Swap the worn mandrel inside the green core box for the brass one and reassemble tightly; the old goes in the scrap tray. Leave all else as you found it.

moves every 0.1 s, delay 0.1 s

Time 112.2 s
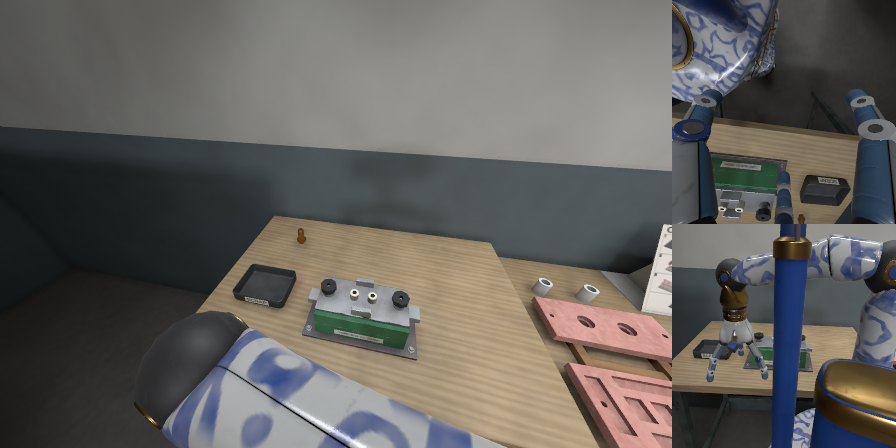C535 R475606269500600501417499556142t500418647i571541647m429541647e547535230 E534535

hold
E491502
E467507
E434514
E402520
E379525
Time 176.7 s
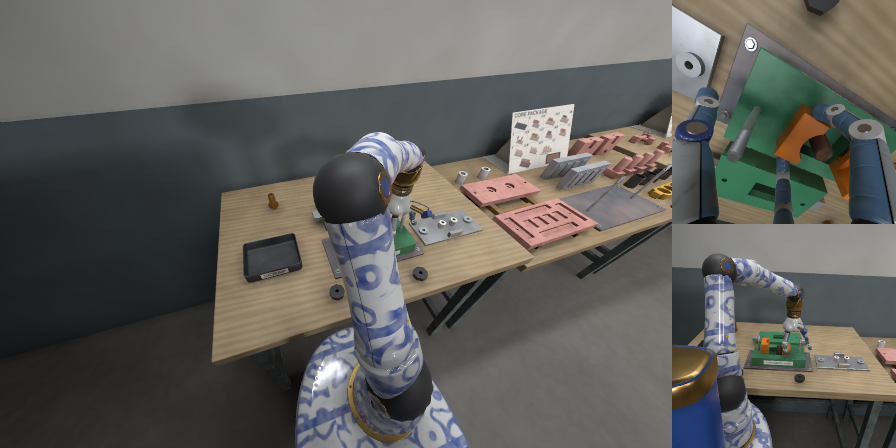C546 R545628373500600500404500470102t500414646i540521648m460521648e505542306 E482546

R500485500
R500485501
R501487503
R503492510
R506497517
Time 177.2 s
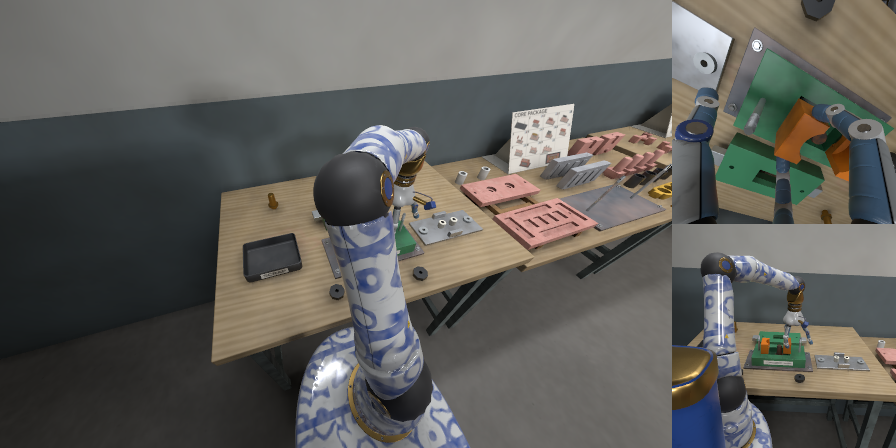C546 R545621374500600500404500471102t500414646i540521648m460521648e505541304 E482546

R508500523
R508502525
R507504521
R505505514
R503504507
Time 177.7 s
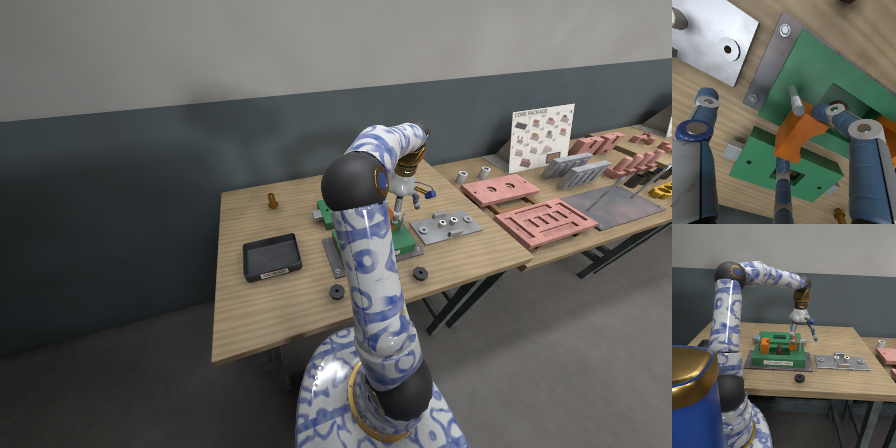C546 R549622385500600499404500470101t500414646i540521648m460521648e507548316 E482546

R501502502
hold
R500501500
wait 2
Ri510506500m490506500
Ri511506500m489506500
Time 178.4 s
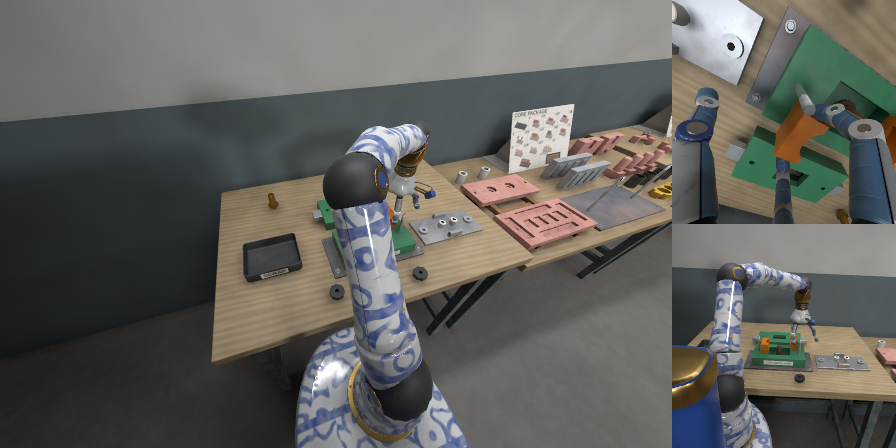C546 R550623386500600500404500470102t500414646i540521648m460521648e508549318 E482546

Ri511506500m489506500
Ri511507499m489507499
Ri509507499m491507499
Ri508506499m493506499
Rt500501500i506505500m494504500
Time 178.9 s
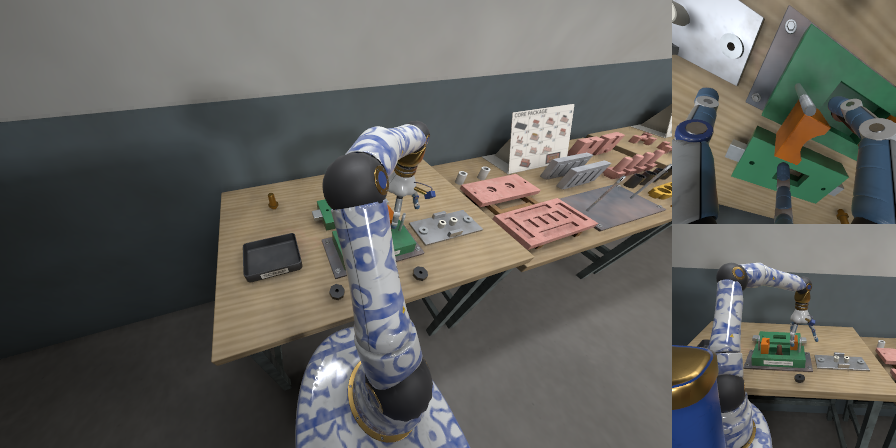C546 R550623386500600500404500470128t500414646i557532647m444532647e507549318 E482546

Ri505504500m495503500
Rt500502500i504503499m496503499
Ri503502499m496502499
Rt500502501m497502500
Rt500502500m498501500
R500498500t500505500i497499500m503498500
R500488500t500509500i492496500m509495500
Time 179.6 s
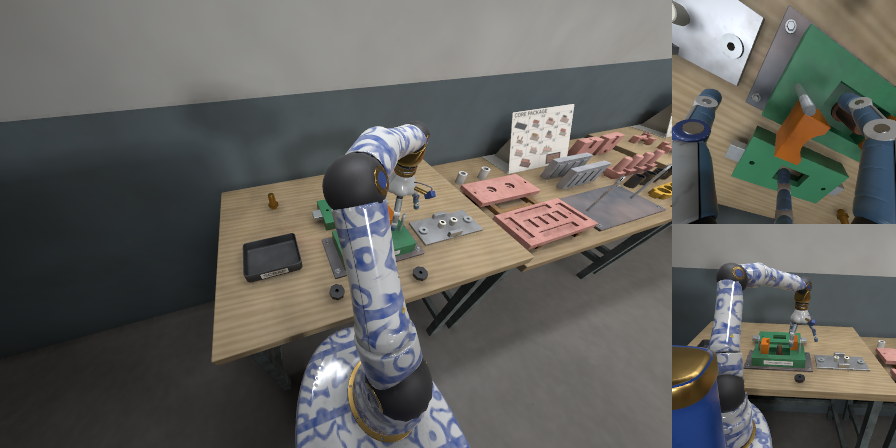C546 R550623386500600500404500470138t500418647i564537646m435537647e507549318 E482546

R500477499t500513500i489494500m510494500e500497496
R495472495t500512500i490494500m510494500e498494492
R488473489t500509500i490494500m510494500
R478481478t500507500i489494500m510494500
R470491469499500500500t500507500i489494500m510494500
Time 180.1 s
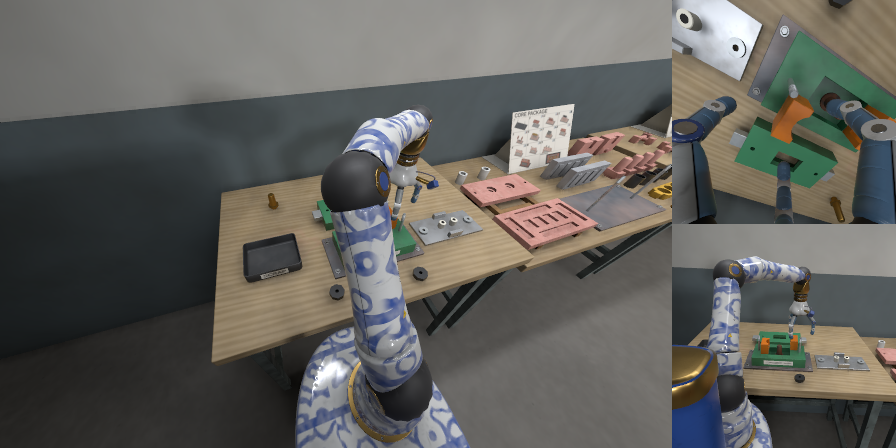C546 R547612384500600500404500471106t500434647i551530646m449529647e507546313 E482546

R469496469t500508500i490494500m511494500e494484462
R473499474t500509500i490494500m511494500
R481503482t500510500i490494500m511494500
R488505488t500510500i490494500m511494500
R495504495t500510500i490494500m511494500
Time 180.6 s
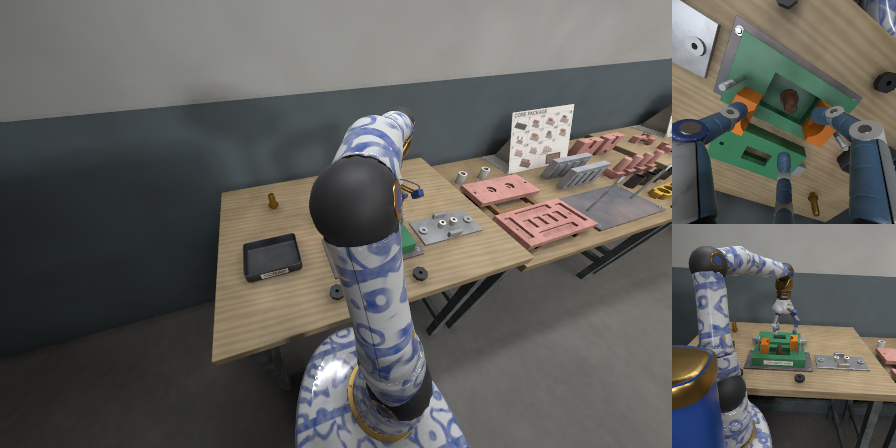C545 R533610370500600500404500471073t500448647i535521647m465520647e505537294 E482546

Rt500512500i496497500m505497500
Rt500512500i496497500m504497500
Rt500513500i497498500
Rt500502499i497498499m504498499
Rt500507497i489494496m511494496
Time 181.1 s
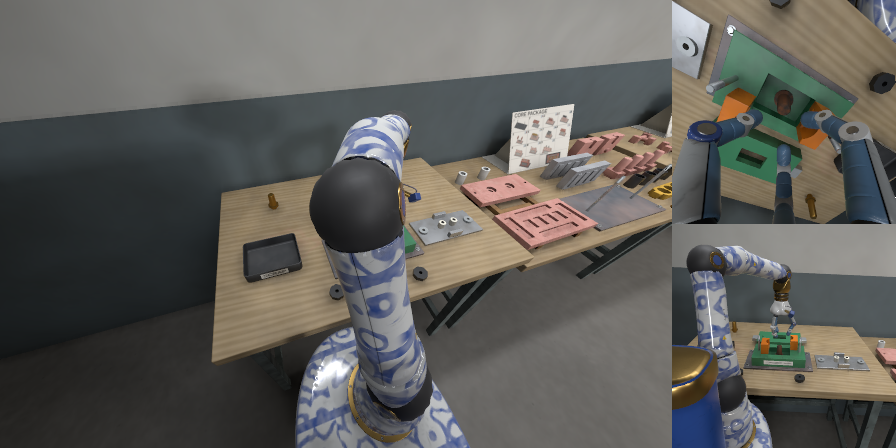C546 R532611369500600500404500471046t500466647i526515647m475514647e506537293 E482546

Rt500504500i499500500m500501500
Rt500507499i495497498m505497498
R500502500t500498501i504502502m495503502
R500514500t500500501
R500526500
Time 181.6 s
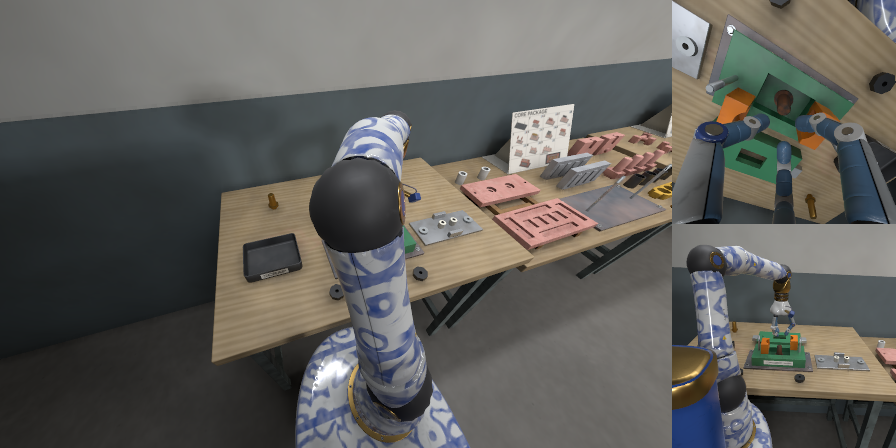C546 R532612369500600500404500471033t500472646i520512645m480512645e505537293 E482546

R501529500e492505507
R501528499i501501500
R500524499
R501519500
R500511500
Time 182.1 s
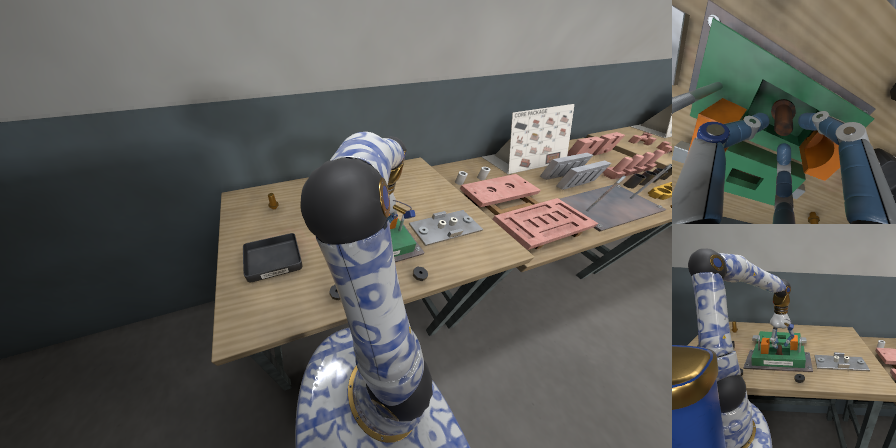C546 R532626368500600499404500471040t500472647i524514646m476514647e502539297 E482546

hold
R500500500
hold
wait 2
R500499500t500505500i496498500m504497500
hold
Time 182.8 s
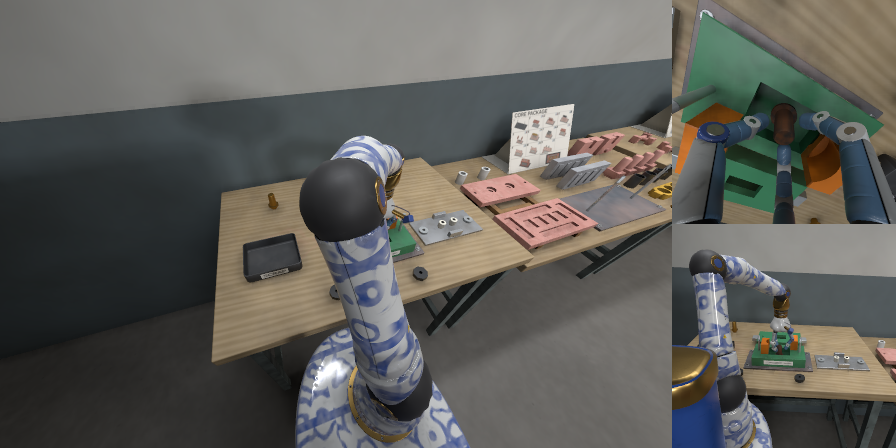C546 R532629369500600500404500471040t500472647i524514646m476514647e502540298 E482546

Rt500505500i496498500m505497500
R500500501t500505500i496498500m505498500
Rt500505500i496498500m505498500
Rt500505500i496497500m505497500
Rt500505500i496497500m505497500
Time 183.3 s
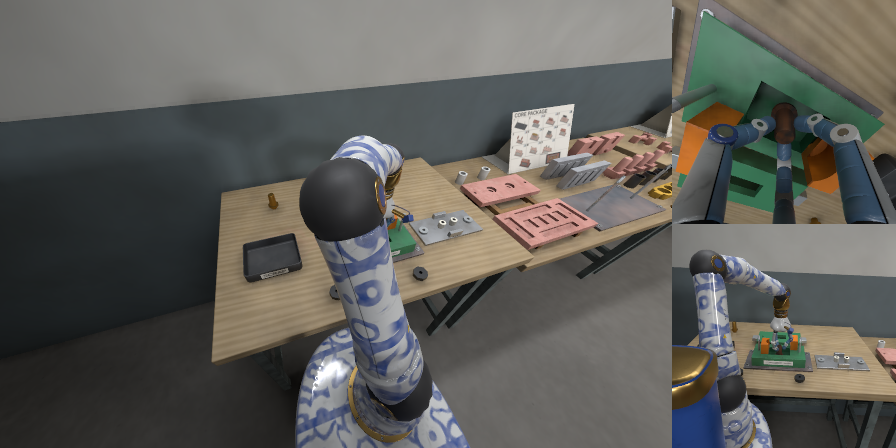C546 R532629369500600500404500471024t500481647i518511646m483510647e502540298 E482546

Rt500501500i496497500m501499500
Rt500504498i495497498m506497497
Rt500510495i489493494m513492493
Rt500512494i487492492m515491491
R500500500
Rm514492492
Rm513492493
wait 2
R500489500
R500478500
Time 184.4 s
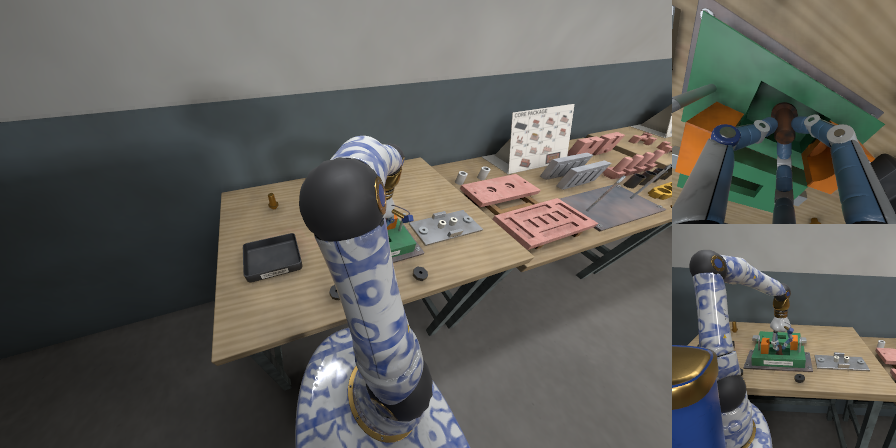C546 R532629369500600500404500470019t500483646i516509646m485509647e502540298 E482546

R500473500i487493493e503495490
R497469500i486492493m514491492e503496490
R489460499500499500500t500513494i485491491m516490491e505494485
R480453497t500514493i483490490m518489489e506493482
R467456494500498500500t500515492i482490489e504494482
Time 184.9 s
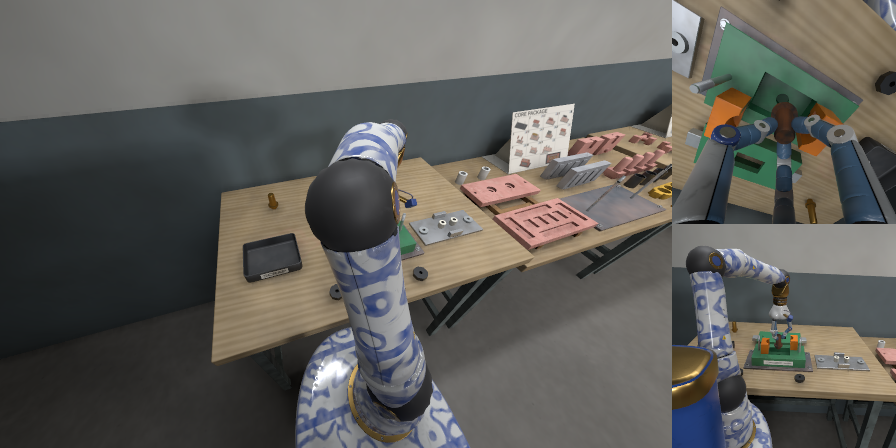C546 R529613369500600500405500470019t500483646i516509646m485509647e505537292 E482546

R455465493499497500500m519489489e499497483
R445479491499496500500t500515493e494499486
R441493490499496500500e489501489
R440506489499497501500e484503491
R442516490500497501500e479506494
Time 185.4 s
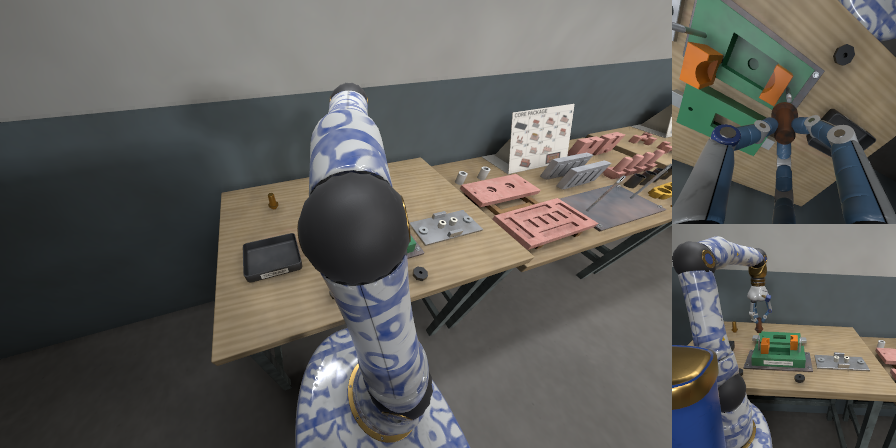C546 R504598365501600500406501465018t500484646i515510646m485509647e503535283 E482546

R443521491500496500500
R443522491500496501500
R444522491500497501500e474511498
R445522491500497501500e471514498
R450521491500497501500e474514499
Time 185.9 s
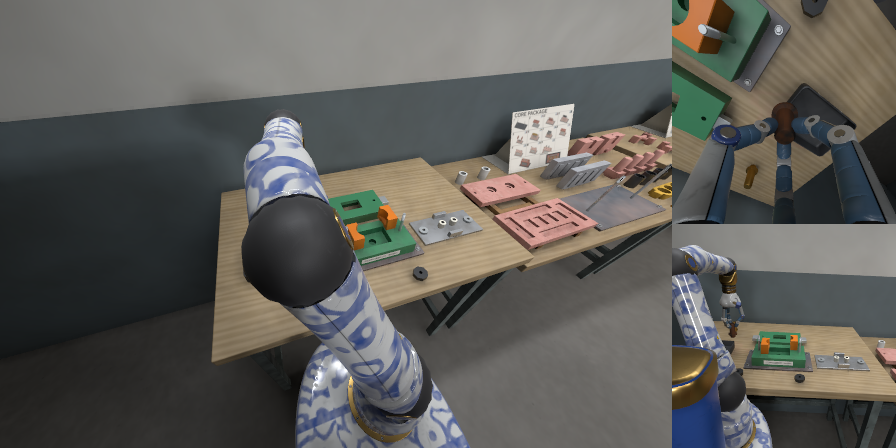C546 R472609360501600500409501459018t500484646i515510646m485509647e490540281 E482546

R458517493500498501500i483488490
R468512495500498501500
R478508497
R489504498
hold
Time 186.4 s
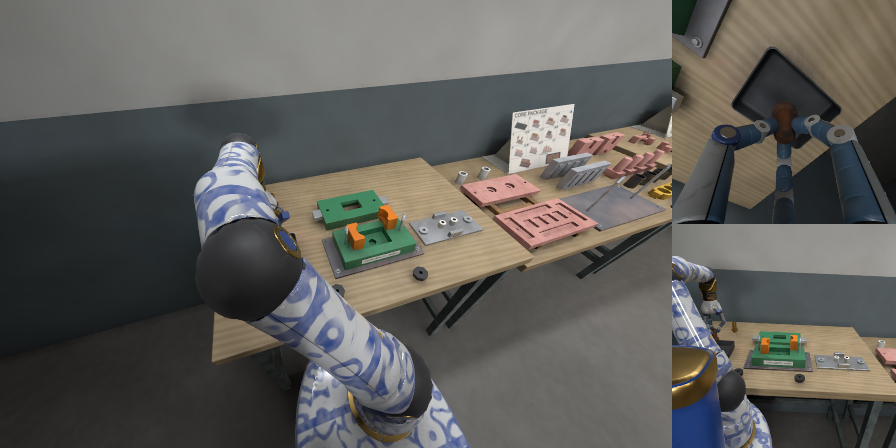C546 R452618357501600500411501455018t500483646i516509646m485509647e479546281 E482546

hold
hold
hold
R501509500
R501519500
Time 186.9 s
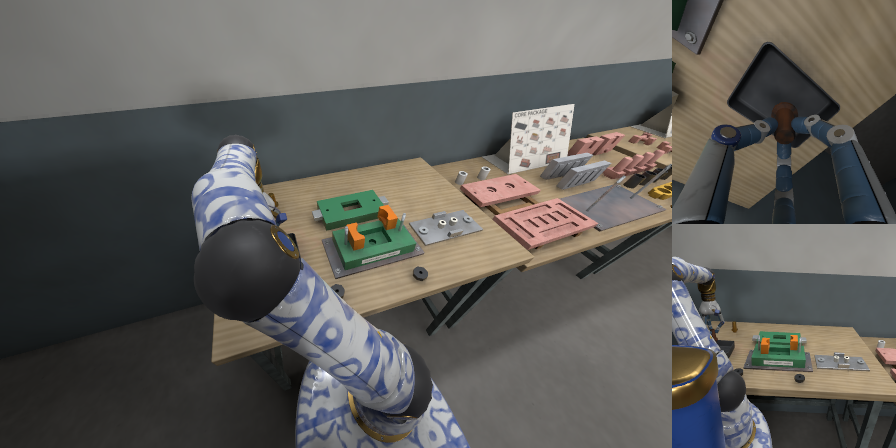C546 R450618357500600500411500455018t500483646i516509646m485509646e479547281 E482546

R501522501
R500519500e492505501
R500514499e493505500
R500510500
R501507500
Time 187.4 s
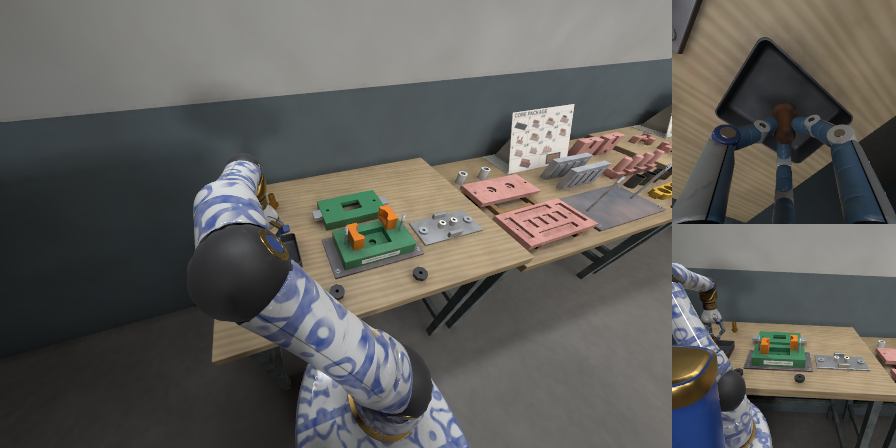C546 R451629357500600500411500455018t500483646i516509646m485509646e476549282 E482546

R501505500
R500503500
hold
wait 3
R501500499
R501502499
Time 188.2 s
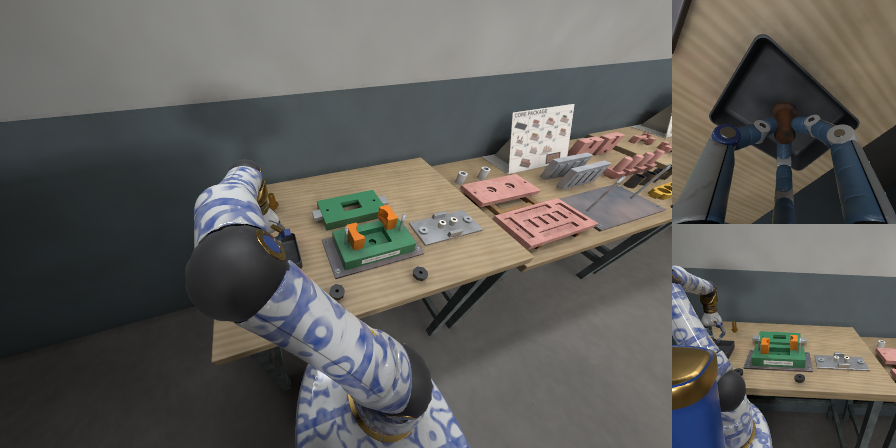C546 R451632357500600500411500455018t500483646i516509646m485509646e475550282 E482546

R500499500
hold
R500499500
hold
hold
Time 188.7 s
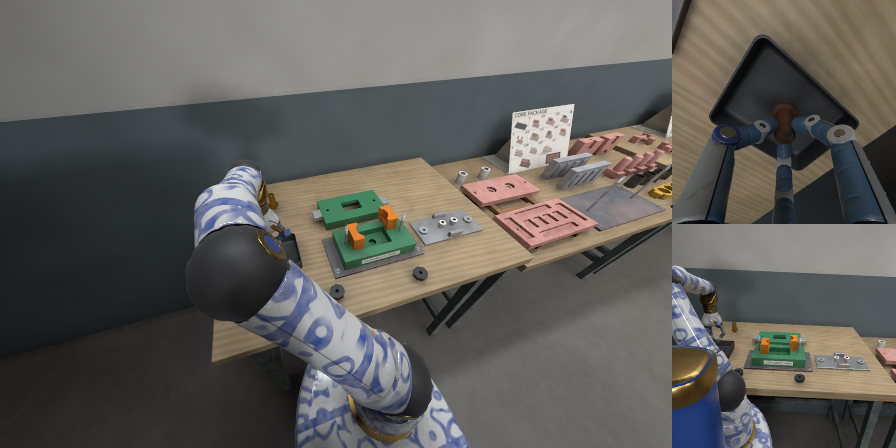C546 R451632357500600500411500455020t500483647i516510646m485509647e475549282 E482546

hold
Rt500513494i485490491m516491491
Rt500505498i493496497m507496497
Rt500499500i501500500m499500500
Rt500499500i501500500
R500499500t500499500i501501500m499501500
R500497500t500498500i501501500m499501500
R500486502500499501500t500495499i503502499m496502499
R499476508t500490500i508505500m491505500
R496480526503499502500t500491500i508504500m491505500
R492490543505499503500i505503500e491513525
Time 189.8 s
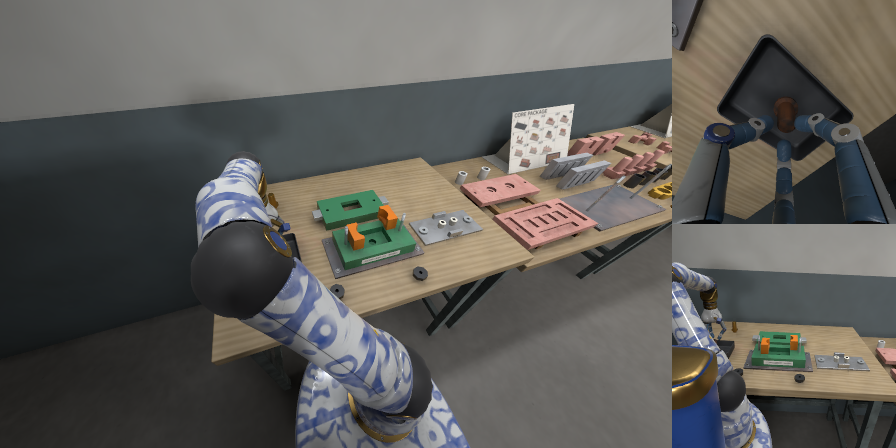C546 R450626358499600500411500454032t500476647i521512646m480512647e477548283 E482546

R491496551506499504500i502501500e489518531
R491498554507499504500e492520534
R492499555508499504500e495521537
R491500556508499505500e498522538
R491500554508498505500e501524539
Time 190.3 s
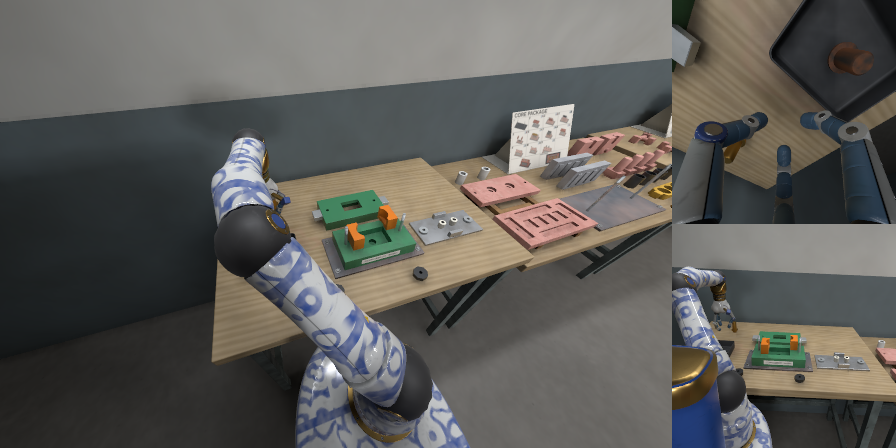C546 R446623385494599511412500453044t500470647i526515646m474515647e473558300 E482546

R492500552507498505500e505525539
R493500546507499504500
R493500539506499504500
R495500530505499503500
R497500521504500503500
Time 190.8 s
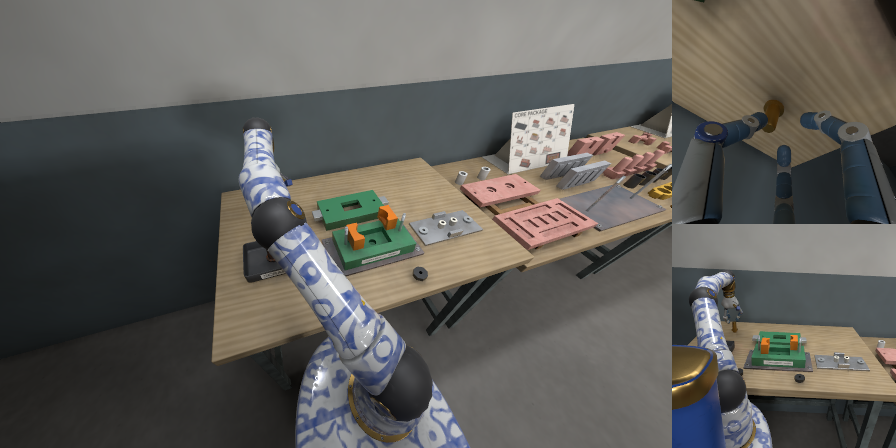C546 R442623410488597521413500450044t500470647i526515646m474515647e476572322 E482546

R498499511502500502500
R499499504
hold
hold
hold
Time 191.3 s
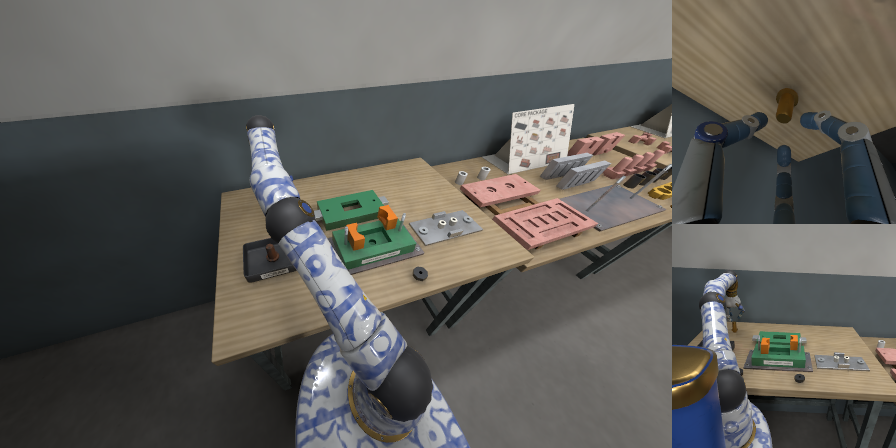C546 R441623417485596525414500450044t500470647i526515646m474515647e479577327 E482546

R498513503
R497524506
R497525507501500500500
R497519505
R498511503
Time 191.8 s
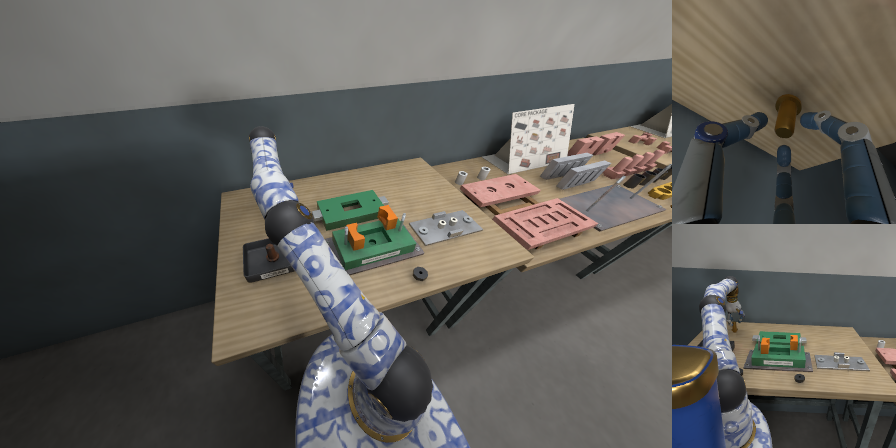C546 R440631420485596525414500450044t500470647i526515646m474515647e477580328 E482546

hold
hold
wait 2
R500499499t500505500i496498500m505497500
R501499498
Rt500505500i496497500m505497500
